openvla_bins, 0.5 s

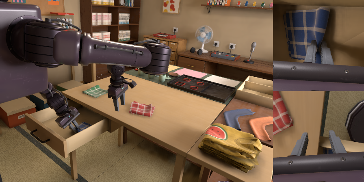R -83 73 989, 4 85 52, -45 48 -75, 45. L -324 209 1074, 32 77 55, -57 62 -53, 10. Base. Camera 1332, 6 -92 -39

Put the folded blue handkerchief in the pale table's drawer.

128 128 128 128 128 128 105 117 132 115 104 118 148 12 128 128 128
